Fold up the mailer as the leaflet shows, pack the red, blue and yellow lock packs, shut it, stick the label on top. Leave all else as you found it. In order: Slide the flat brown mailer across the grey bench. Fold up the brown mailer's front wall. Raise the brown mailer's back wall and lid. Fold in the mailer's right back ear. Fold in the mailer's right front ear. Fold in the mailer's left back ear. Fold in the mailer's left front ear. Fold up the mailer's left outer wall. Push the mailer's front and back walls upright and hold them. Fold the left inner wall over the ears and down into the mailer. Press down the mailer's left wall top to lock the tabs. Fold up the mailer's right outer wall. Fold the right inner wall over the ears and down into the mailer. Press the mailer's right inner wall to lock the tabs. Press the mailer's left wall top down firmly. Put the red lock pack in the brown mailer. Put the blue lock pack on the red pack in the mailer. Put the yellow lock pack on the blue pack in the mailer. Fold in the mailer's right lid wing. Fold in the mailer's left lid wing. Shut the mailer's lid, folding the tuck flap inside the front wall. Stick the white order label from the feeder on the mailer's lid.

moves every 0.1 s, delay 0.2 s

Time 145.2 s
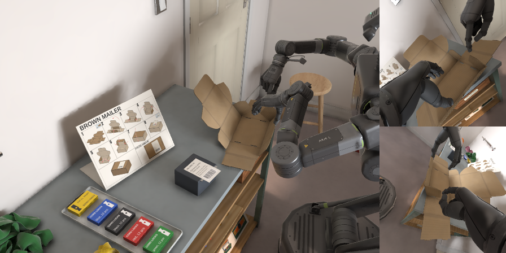C537 R593737638499600499439498421000t533578595i529610621m505540564r490538559l478538554e675703693 L577734585489599511566515427073t515497624i521409625m504410625r487409622l472409609e581713489

R487491483501497500500 L468496471500520500500
R487494481500496499500 L469497471500520500500
R487497480500496499500 L466498469500521500500
R486496480500496500500 L463498467501521499500
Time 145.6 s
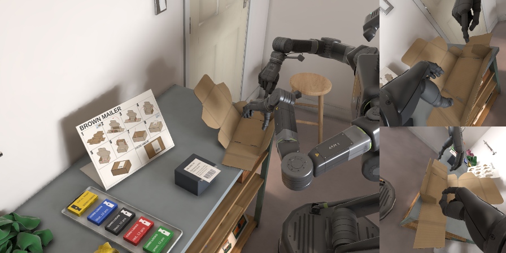C537 R588734632500600499442499418000t533578595i529610621m505540564r490538559l478538554e666705691 L564733574493599512544514411073t515497624i521409625m504410625r487409622l472409609e585708472

R486497480501497500500 L460500465501521500500
R486497481501497500500 L459503463501520500500
R487497480501497500500 L457504462501520500500
R487496481500497500500e477500490 L456505462502520500500
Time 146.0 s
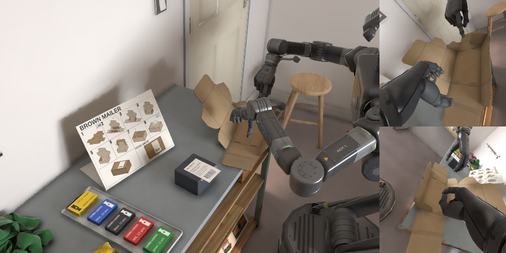C537 R583733624500600500446500416000t533578595i529610621m505540564r490538559l478538554e656708687 L549734560498599515519515403073t515497624i521409625m504410625r487409622l472409609e589705463

R487497481500496500500 L455504462502521501500
R487497483500497500500 L459505465502519501500
R492498488 L473502476501513501500
R497498495500499501500 L489500490
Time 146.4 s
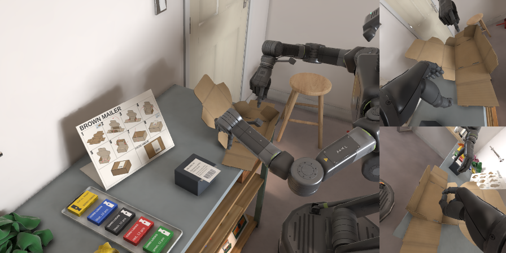C537 R578733618500600500450500414000t533578595i529610621m505540564r490538559l478538554e647708683 L533736548501598517496518402073t515497624i521409625m504410625r487409622l472409609e587706467

R502499499
hold
R501499500500500500500
R500499500
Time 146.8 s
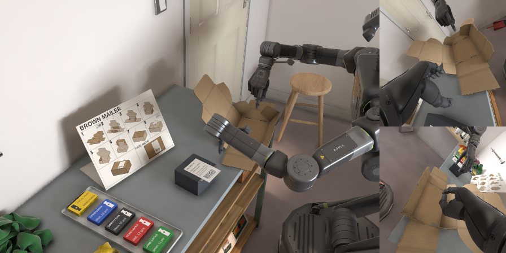C537 R577732616500600500451500413000t533578595i529610621m505540564r490538559l478538554e646709682 L531736545502598518491518402073t515497624i521409625m504410625r487409622l472409609e586705469

hold
L501500500
hold
L501499500
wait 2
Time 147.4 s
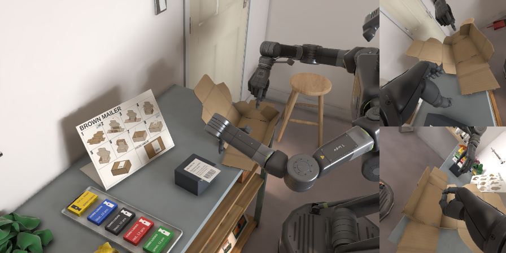C537 R577732616500600500451500413000t533578595i529610621m505540564r490538559l478538554e646709682 L530736545502598517491518402073t515497624i521409625m504410625r487409622l472409609e586705469

Lt505497501i500497500m500499500
Lt530482500i501485497m500490500r500496500l500498499
Lt552456488i503471490m500468497r499481497l498496498
Lt550433469i504463482m500455489r498469492l493482490
L501499500t519424455i504469480m500453479r496456479l489470480
Lt489440461i503481485m500474484r496467480l489471478
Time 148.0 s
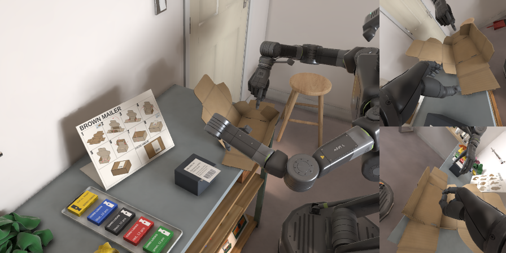C537 R577732616500600500451500413000t533578595i529610621m505540564r490538559l478538554e646709682 L530736545502598517491518402063t568457614i524380616m504378623r486390619l471405607e586705469

Lt479466478i501491492m500489491l494486487
Lt486488494i501497498m500500499
Lt497503506i501505505m500526516r500508507l499500500
Lt494511513i502518515m501580513r503549522l502522513
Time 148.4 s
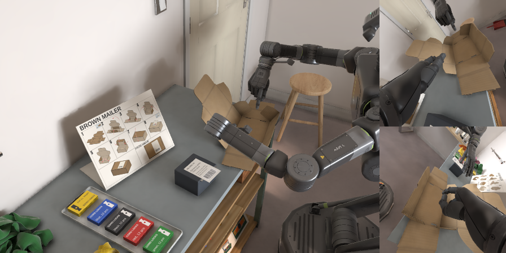C537 R577732616500600500451500413000t533578595i529610621m505540564r490538559l478538554e646709682 L530736545502598517491518402027t558397575i526360601m504352607r482357599l461381590e586705469

Lt486517516i502523516m501602472r506594500l511564508
L501499500t476518512i502518511m501575444r507591453l517579475
Li501510505r506552442l511553453
Lt490507503i500507504m500503480l507516459
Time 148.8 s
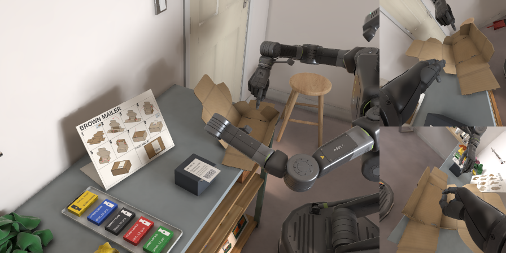C537 R577732616500600500451500413000t533578595i529610621m505540564r490538559l478538554e646709682 L530736545502598517491518402000t542414593i529383618m505458589r489453599l471447597e586705469

Lt498503500m500500493l503500483
Lt500503500m500499495r500499495l501499495
Rt500498502i499500500m500500501 Lm500499496r500498496l501499498
Rt499484516i498499501m500498512r500498504l500499501 Li500501500
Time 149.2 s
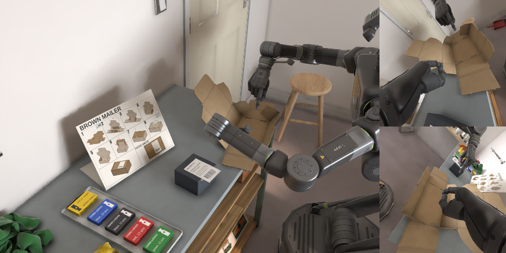C537 R577732616500600500451500413000t533578595i529610621m505540564r490538559l478538554e646709682 L530736545502598517491518402000t533421594i529389621m505461566r491464562l478463556e586705469

Rt494457529i495498502m500510540r500496524l502494512 Ll500500499
Rt489432527i494496503m499541556r498525557l500506540
Rt486429513i495496502m499565545r497557557l495541552
Rt487450500m499555520r498570533l493567534
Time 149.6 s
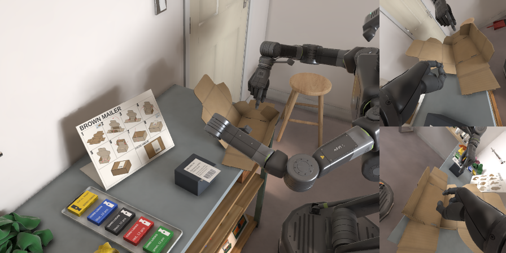C537 R577732616500600500451500413045t526525626i523608624m505562616r489544604l476534584e646709682 L530736545502598517491518402000t533422594i529390622m505460564r491462559l478462555e586705469

Rt492475496m499528503r499541507l495559506
Rm500510499r500518498l497527495
Rt499497499r500508499l500510495
Rl500505498
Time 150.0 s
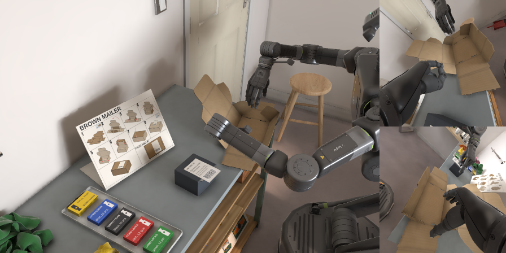C537 R577732616500600500451500413096t515489623i522605624m504604626r488600623l472600605e646709682 L530736545502598517491518402000t533422594i529390622m505460564r491462559l478462555e586705469

hold
hold
hold
Le500510507
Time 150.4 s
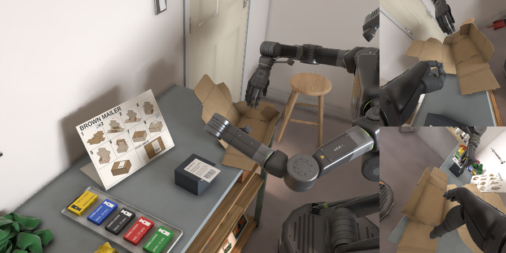C537 R577732616500600500451500413096t515488623i522605624m504606625r488607622l473603603e646709682 L530736545502598517491518402000t533422594i529390622m505460564r491462559l478462555e586705469

Le501518511
Le501521513
Le501519513
Le500518515
